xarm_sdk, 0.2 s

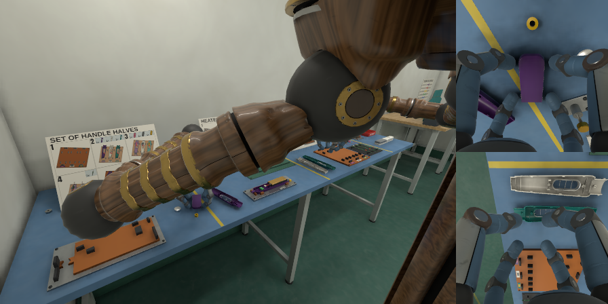R 611 -452 929, 0 0 -100, 80 -60 0, 48, tips 0 -34 179, 34 0 179, 0 34 179, -34 0 179. L 581 317 819, 0 -1 -100, -49 87 -1, 76, tips 0 48 179, 47 0 179, 0 -47 179, -47 0 179. Base. Camera -125 494 1339, 84 -38 -39, -40 -91 2
right.set_servo_cartesian([610.5, -451.8, 928.6, -180.0, 0.2, 53.4])
right.set_gripper_position(210)
right.move_thumb(0.0, -34.1, 179.1)
right.move_index(34.3, -0.4, 179.2)
right.move_middle(0.3, 33.9, 179.1)
right.move_ring(-34.0, -0.2, 178.9)
left.set_servo_cartesian([580.8, 317.1, 818.7, -179.7, -0.1, -150.9])
left.set_gripper_position(328)
left.move_thumb(0.0, 47.7, 178.7)
left.move_index(47.3, 0.2, 178.8)
left.move_middle(-0.1, -47.4, 178.9)
left.move_ring(-47.4, 0.1, 178.7)
base.move(0.0, 0.0, 0.0)

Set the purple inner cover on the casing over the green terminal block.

right.set_servo_cartesian([610.5, -451.6, 928.7, -179.9, 0.2, 53.4])
right.move_thumb(0.0, -34.2, 179.1)
right.move_index(35.1, -0.4, 179.1)
right.move_middle(-0.4, 34.6, 179.1)
right.move_ring(-34.3, -0.5, 178.8)
left.set_servo_cartesian([580.7, 316.9, 818.6, -179.7, -0.1, -151.0])
left.set_gripper_position(286)
left.move_thumb(0.0, 42.7, 178.7)
left.move_index(42.3, 0.3, 178.8)
left.move_middle(-0.1, -42.4, 178.9)
left.move_ring(-42.4, 0.1, 178.7)
base.move(0.2, 0.0, 0.0)
